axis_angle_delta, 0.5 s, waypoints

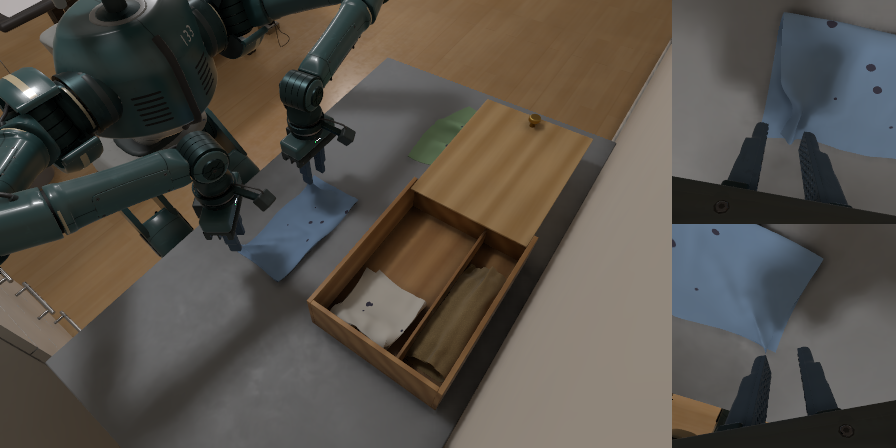R 368 -128 75, 0 0 -100, 58 -81 0, 26. L 364 97 49, 0 1 -100, -1 -100 -1, 30. Base. Camera 833 -355 739, -40 43 -80, 79 62 -6

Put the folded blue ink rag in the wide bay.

right position: 1.7 -6.8 3.0; rotation: 0.00 0.00 -1.00 33.7
left position: 2.2 -3.6 2.0; rotation: -0.08 0.04 1.00 0.5
